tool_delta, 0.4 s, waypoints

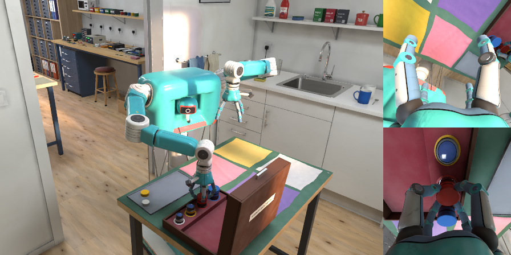R 63 773 1043, 0 100 0, -6 0 100, 37, tips 0 -24 122, 26 0 122, 0 26 122, -24 0 123. L 191 528 1340, 0 100 0, 51 0 -86, 126, tips 0 73 123, 73 0 123, 0 -73 123, -73 0 123. Base. Camera 847, 1 41 91, 100 -2 0

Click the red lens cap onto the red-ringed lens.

R501500503500500500510t500493500i507500500m500507500r492500500 L500500500 B500500500
